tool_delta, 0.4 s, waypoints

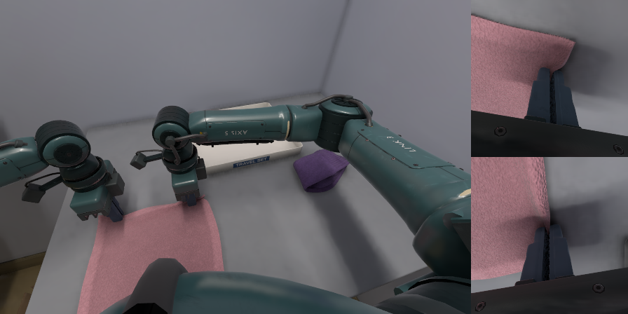R -108 427 286, 1 100 -4, -27 4 96, 3. L -273 426 244, 2 100 -3, -26 4 97, 2. Base. Head -17 45. Camera 1262, 0 70 71, 100 0 0

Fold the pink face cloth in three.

R515530463487499494497 L513520466487500494498 B500500500 E500500
